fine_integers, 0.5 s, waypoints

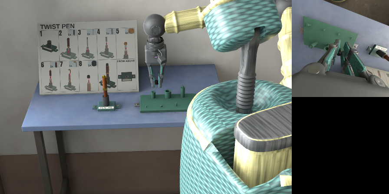R 682 -31 116, -1 0 -100, 38 92 0, 14. Camera -835 635 1049, 79 -32 -52, -40 -92 -3
68243,-3111,11591,-6081,-30718,33,1415

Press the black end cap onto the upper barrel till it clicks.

72866,10295,16949,-6108,-30788,-44,0
